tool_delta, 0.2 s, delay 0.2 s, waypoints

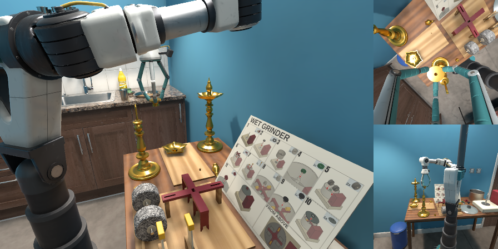R -136 177 794, 0 100 0, -77 0 -63, 41, tips 0 -27 199, 23 14 199, -24 13 199. Base. Camera 509, -2 35 94, 100 5 0

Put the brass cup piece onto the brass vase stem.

R458564472499500500486t500515496i483488494m518489494 B500500500
